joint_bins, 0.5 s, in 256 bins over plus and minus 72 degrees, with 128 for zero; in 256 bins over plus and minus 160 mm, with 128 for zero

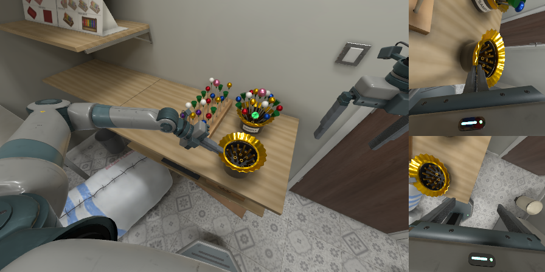R joints 122 53 -107 118 111 -89 62, 504 -281 326, 0 0 -100, 0 -100 0, 128. L joints 70 53 -90 125 74 -36 86, 518 67 119, 19 -72 -67, 16 -65 75, 4. Torso joints 772. Base. Camera 131 22 645, 64 19 -75, 28 -96 0

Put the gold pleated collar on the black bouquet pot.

128 128 128 128 128 128 128 255 126 128 127 127 127 129 127 12 128 128 128 128
